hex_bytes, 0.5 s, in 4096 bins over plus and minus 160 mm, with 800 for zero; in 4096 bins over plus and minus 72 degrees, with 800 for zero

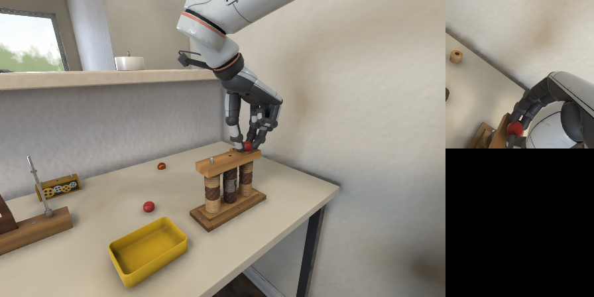R 61 185 524, 0 100 -1, 77 1 63, 20, tips 23 45 176, 34 87 177, 9 86 177, -14 57 87, -30 57 78. Base. Camera 360, 0 36 93, 100 1 0

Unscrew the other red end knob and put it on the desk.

7FB80E7F87FC8032CCF588008008008008008008008008007FB8147B57F08187CA800800800
